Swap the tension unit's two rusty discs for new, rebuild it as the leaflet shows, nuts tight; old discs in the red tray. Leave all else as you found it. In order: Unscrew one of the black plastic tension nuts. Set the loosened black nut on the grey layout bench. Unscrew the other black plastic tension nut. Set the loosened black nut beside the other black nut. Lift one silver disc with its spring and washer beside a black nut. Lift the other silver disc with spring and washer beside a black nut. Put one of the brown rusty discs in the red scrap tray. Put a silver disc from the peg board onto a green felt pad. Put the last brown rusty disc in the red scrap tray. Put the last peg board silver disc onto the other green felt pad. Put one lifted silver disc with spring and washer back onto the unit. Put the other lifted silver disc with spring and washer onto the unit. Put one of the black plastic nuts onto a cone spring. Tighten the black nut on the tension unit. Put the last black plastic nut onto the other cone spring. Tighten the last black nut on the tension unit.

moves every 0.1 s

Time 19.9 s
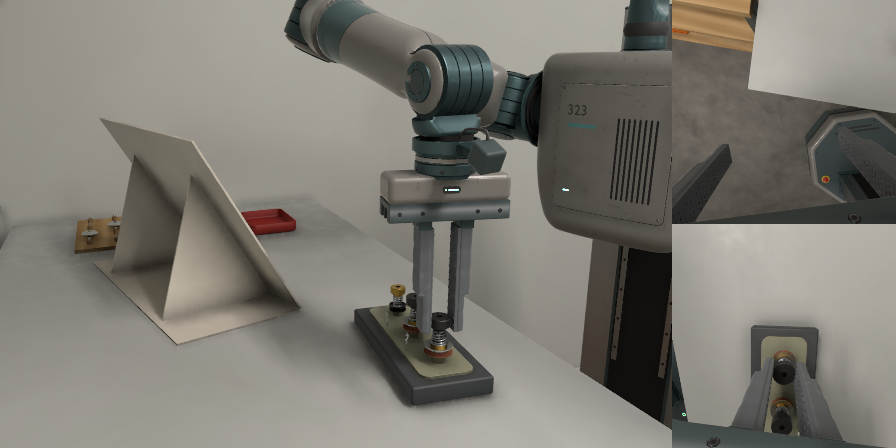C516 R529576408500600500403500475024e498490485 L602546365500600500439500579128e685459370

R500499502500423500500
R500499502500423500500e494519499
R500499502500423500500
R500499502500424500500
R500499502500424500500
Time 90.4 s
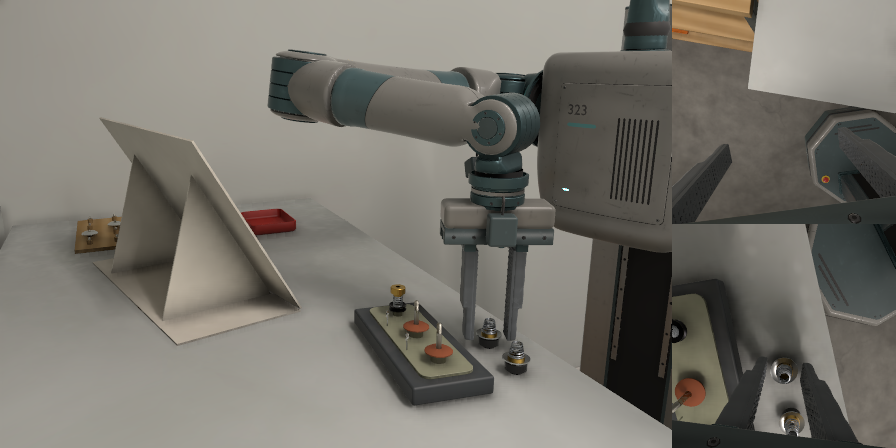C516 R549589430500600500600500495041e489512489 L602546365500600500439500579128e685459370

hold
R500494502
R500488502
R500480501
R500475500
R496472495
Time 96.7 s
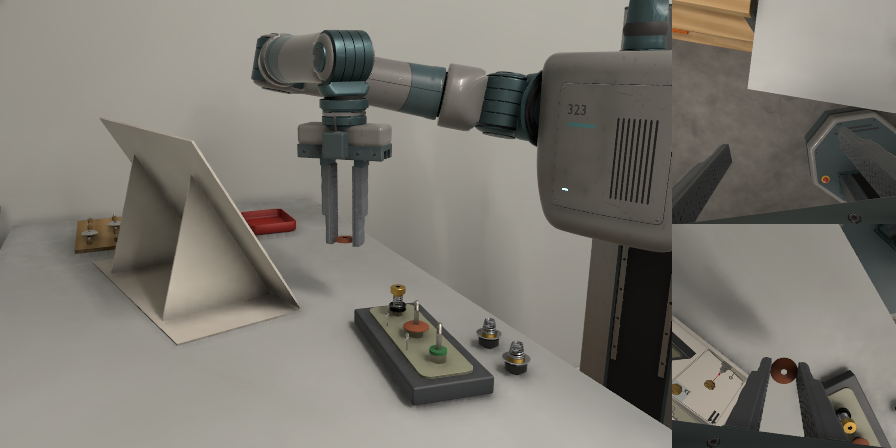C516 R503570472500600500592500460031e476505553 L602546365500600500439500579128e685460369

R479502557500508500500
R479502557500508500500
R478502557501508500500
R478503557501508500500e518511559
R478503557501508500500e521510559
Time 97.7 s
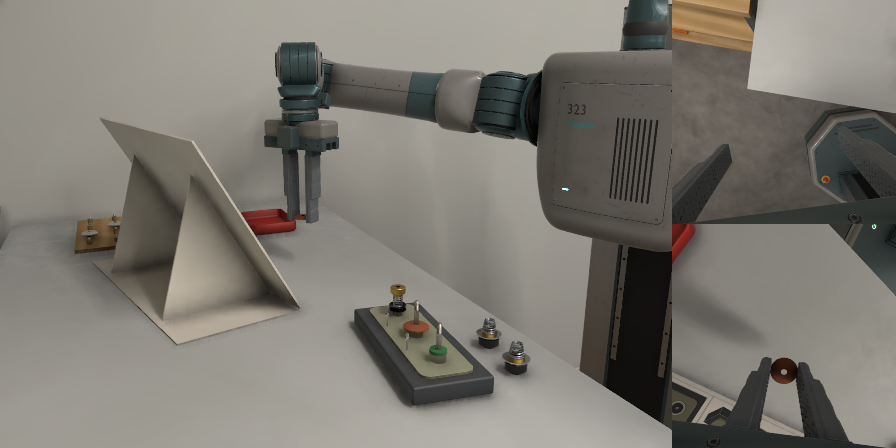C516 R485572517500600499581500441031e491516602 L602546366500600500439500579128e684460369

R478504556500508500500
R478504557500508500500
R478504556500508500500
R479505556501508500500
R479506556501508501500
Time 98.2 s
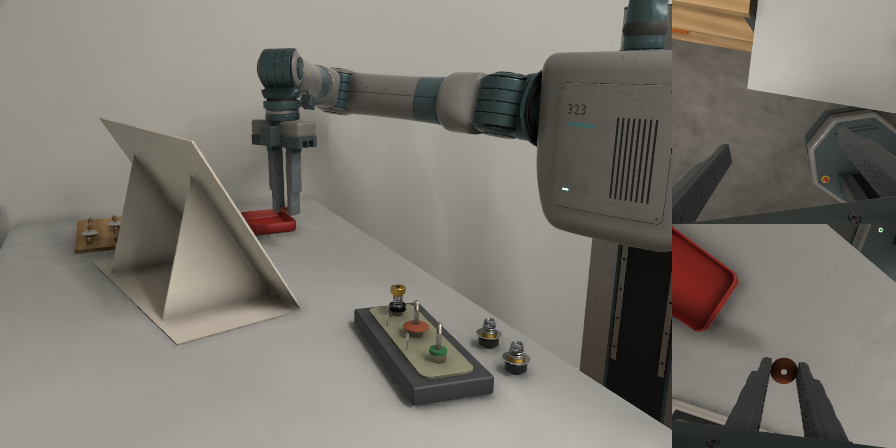C516 R475575540501600499574499433031e504522619 L601546366500600500439500579128e684460369

R479506556501508501500
R479506555501508501500
R480506553501508501500
R482507549501508500500e523509517
R484507544500508500500e520508514
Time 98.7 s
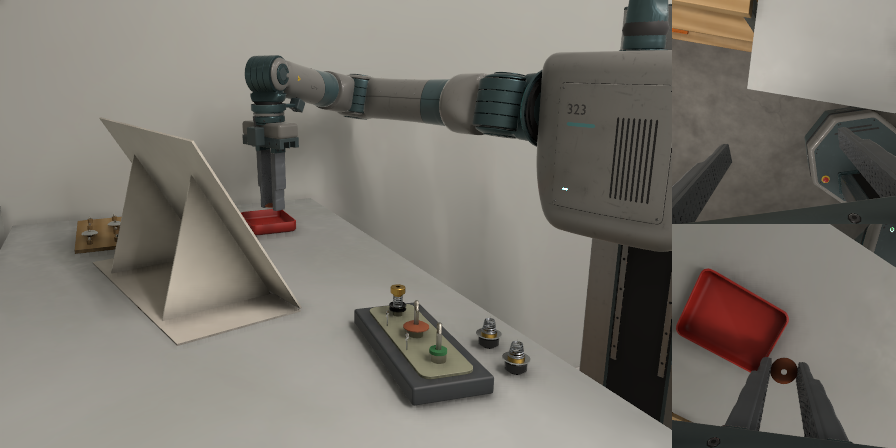C516 R467577561500600499566499425031e516525629 L601546366500600500439500579128e684460369

R486507537500509500500e516508510
R489506531500509501500
R492507523501508501500
R494507517501507501500
R497505509501505500500
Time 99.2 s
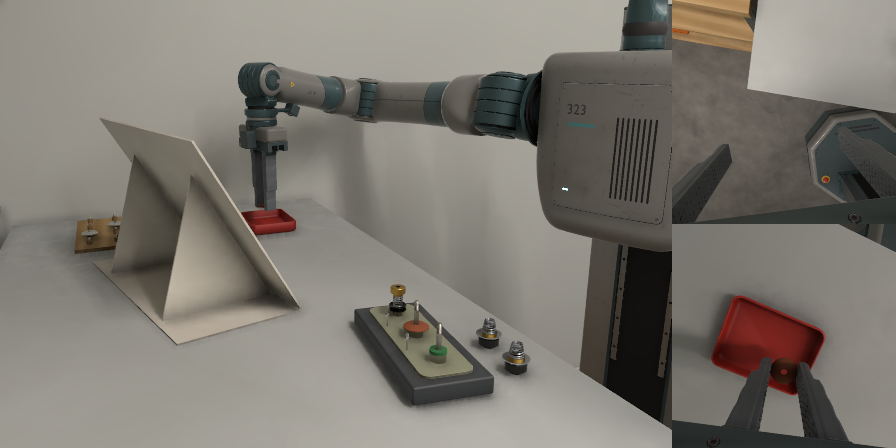C516 R462581574500600500557500418031e521528633 L601546366500600500439500579128e684459369

R499502504
hold
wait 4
R502498499
hold
hold
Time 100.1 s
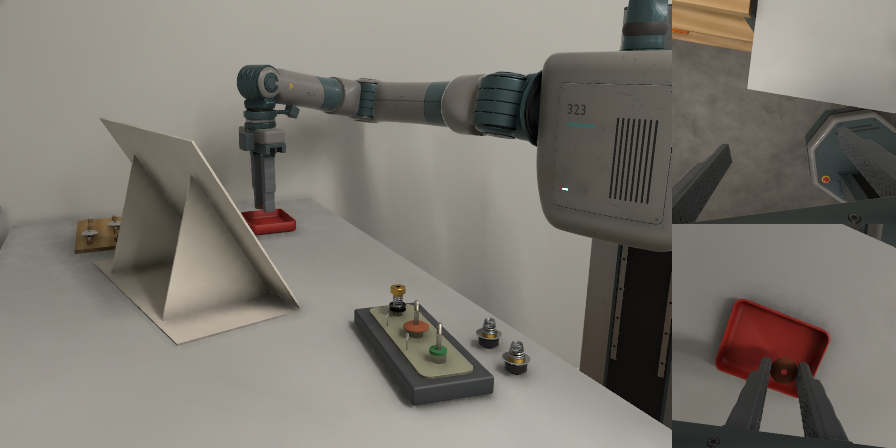C516 R462581574500600500555500416031e521528633 L601546366500600500439500579128e684459369

hold
hold
R496506502
R493513504
R493521504
R496525503500500501500
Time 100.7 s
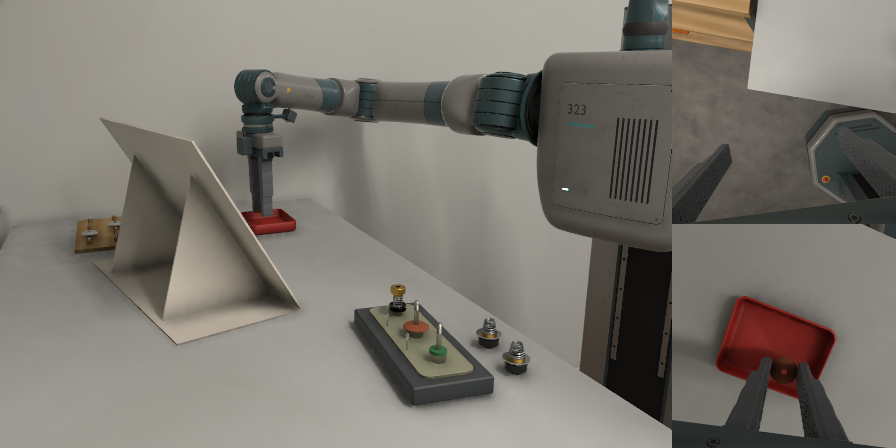C516 R460585575501600500555500416031e521528633 L601546366500600500439500579128e684459369

R499522501
R500517501
R501509500
hold
hold
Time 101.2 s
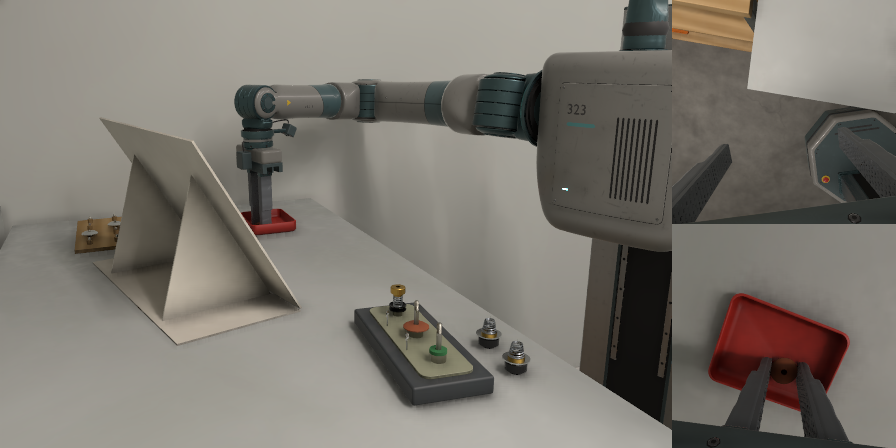C516 R459592575500600500555500416031e522528633 L601546366500600500439500579128e684459369

hold
R501499500500500500515
R501499500500500500509
hold
hold
R501496500
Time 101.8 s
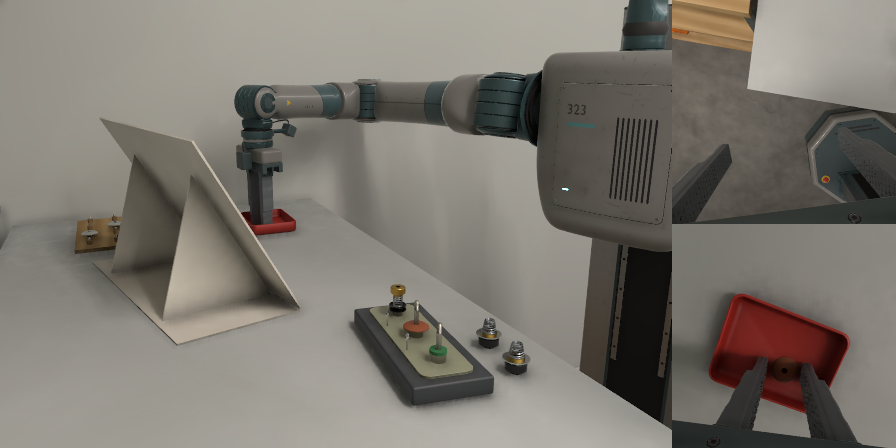C516 R459592575500600500555500416040e522528633 L601546366500600500439500579128e684459369

R501490500
R501483500
R501476500
R495474499499508501504
R485473496498521503500
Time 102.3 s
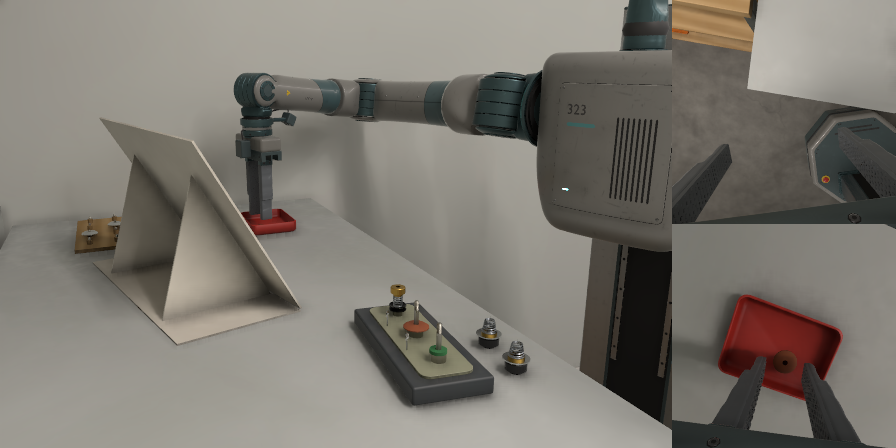C516 R458585575499600499552500414044e521527633 L601546366500600500439500579128e684459369

R470477493496538506497
R456481490494552508500
R445485489491561509500
R440488487489566509507
R437490488486567509500
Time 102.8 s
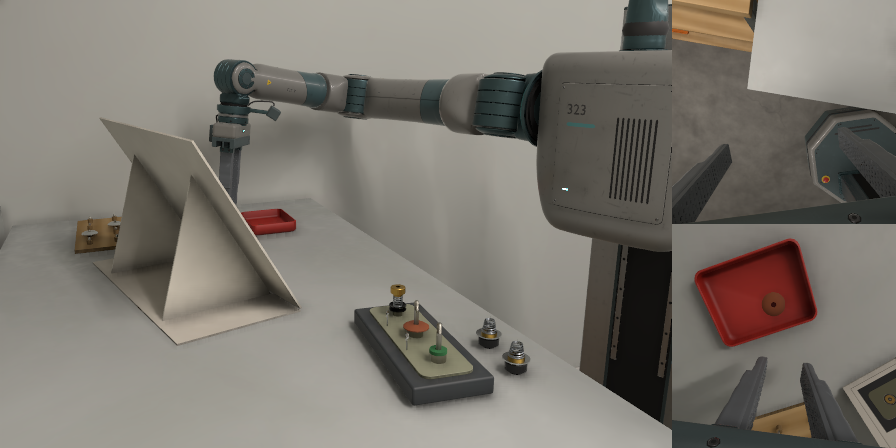C516 R439578571487599494480492402041e515525628 L601546366500600500439500579128e684459369

R437491487484568508500
R437493487482567507500
R436494487480567506500
R436495487478566506500e478494479
R436495487475565505500e478493478 Le498497499
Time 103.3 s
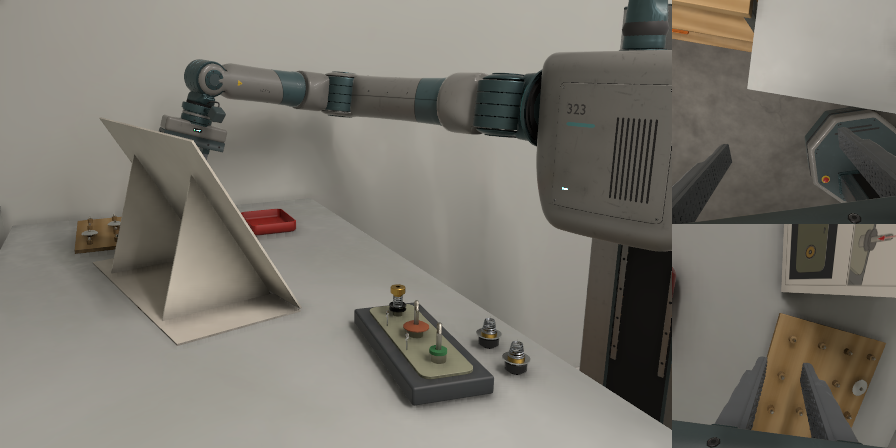C516 R414576566472595488413469462041e505523620 L601546366500600500439500579128e684459369

R437496487473564505500e479494476
R437497487471564504500e478495475
R437498487469563503500e478495473
R436499487467562502500e476497470
R439501488466558502500
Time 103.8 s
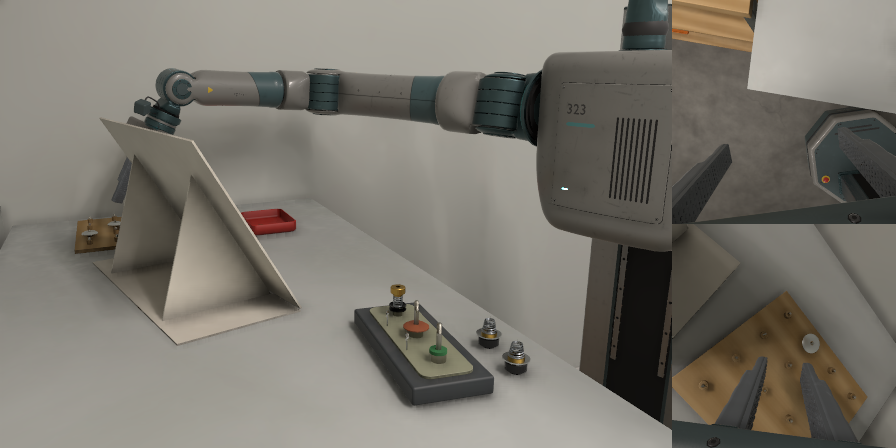C516 R388576560456588482421472555041e496521609 L601546366500600500439500579128e684459370

R443503489467554501500
R453506491471545501500
R465508493476535501500
R478507495484524501500
R489504498491513501500
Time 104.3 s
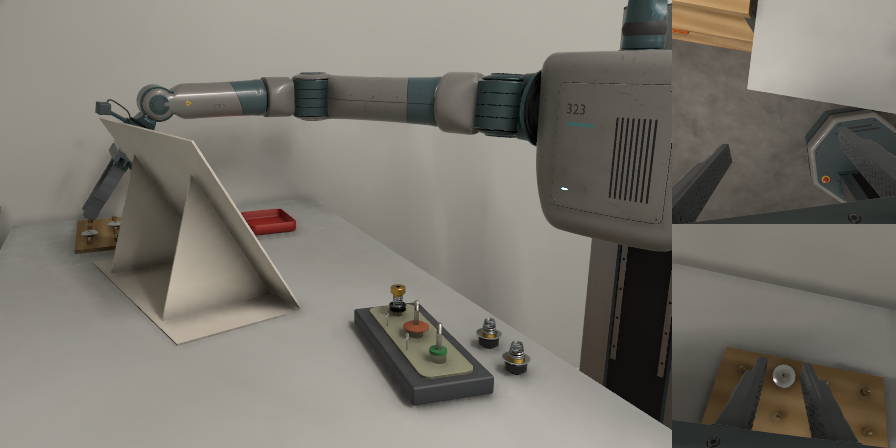C516 R372579557446581479463499593041e489522599 L601546366500600500439500579128e684459370

hold
hold
hold
hold
R499499501
R497501502
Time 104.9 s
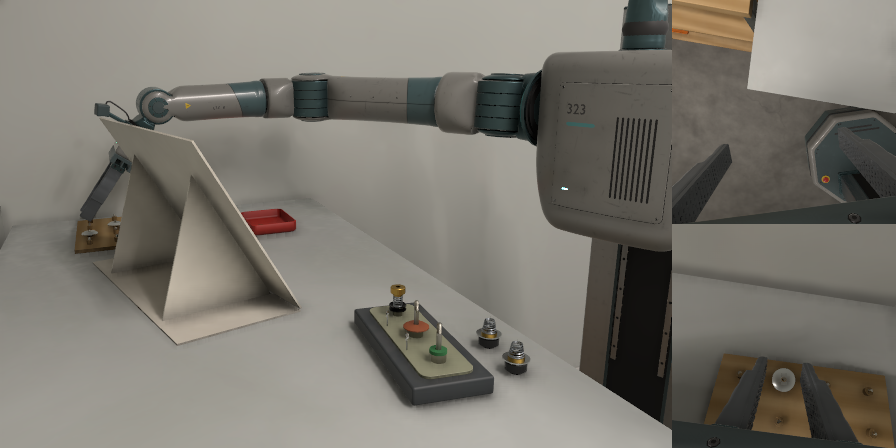C516 R371579557445581479465500594041e489523599 L601546366500600500439500579128e684459370

R497506502
R499512501
R501518501
R502521500
R501518500
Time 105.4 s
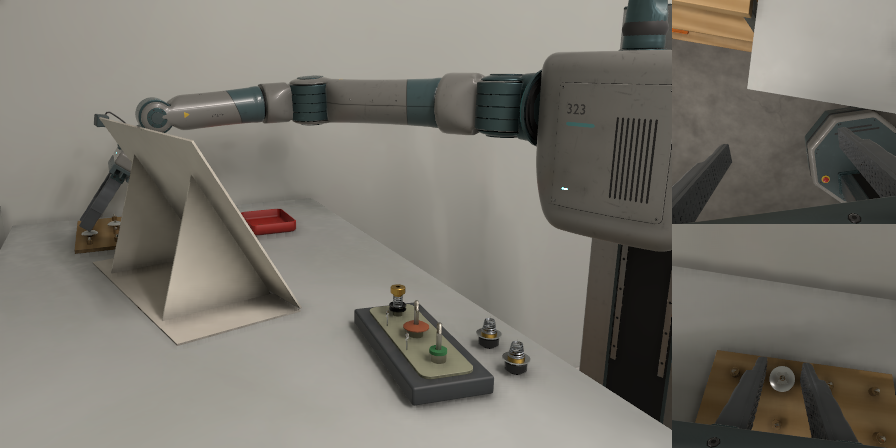C516 R370586558445581479465500594041e488524598 L601546366500600500439500579128e684459370

R501513500
R501506500
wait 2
R501498500500500500460
R501498500
hold
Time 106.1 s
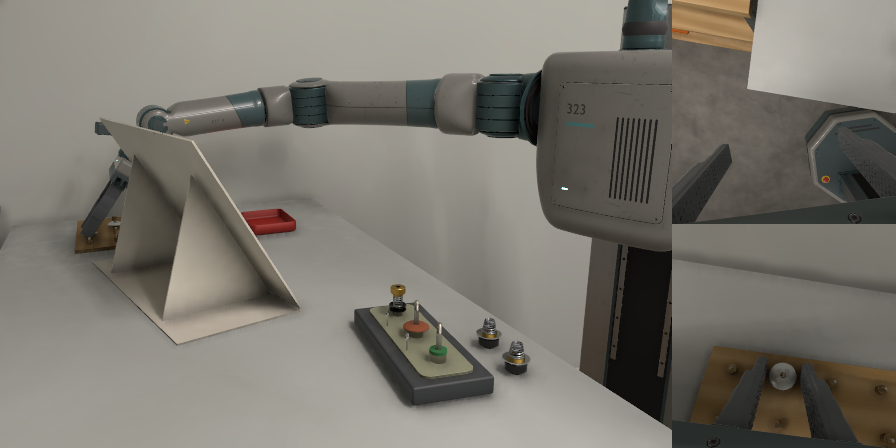C516 R370588558445581479465500594041e488526597 L601546366500600500439500579128e684459370

hold
hold
hold
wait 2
R502495500
R502492500
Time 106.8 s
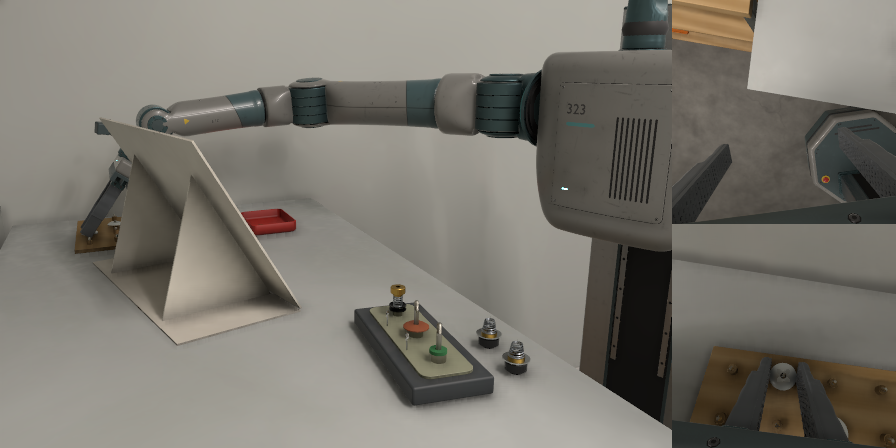C516 R370588558445581479465500594031e488526597 L601546366500600500439500579128e684459370

R501487500
R502484500
R507482501
R515481502
R524480503500501500500
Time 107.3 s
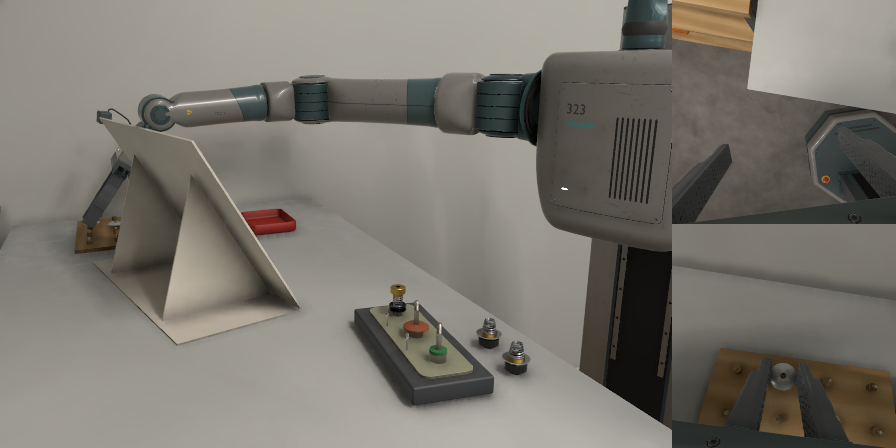C516 R372582558445581480465500594031e489524599 L601546366500600500439500579128e684459370

R531479503
R539477504
R545476504500501500500
R550475504
R554474503500502499500
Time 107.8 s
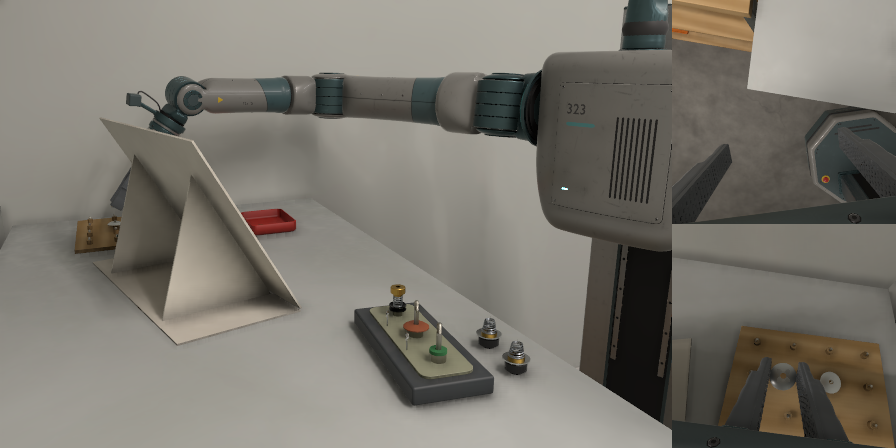C516 R388574560444580481467499594031e499523613 L601546366500600500439500579128e684459370

R556474501
R558476498
R558478494499501499500
R558480489
R556481482500502499500
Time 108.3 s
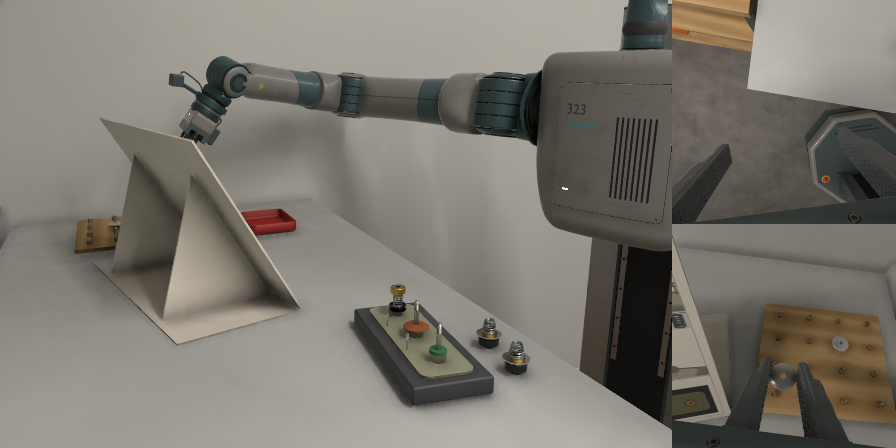C516 R411565558444581481469500595031e511524625 L601546366500600500439500579128e684459369

R554484475
R550486467
R546489460500501499500
R542492456
R540494453500502500500
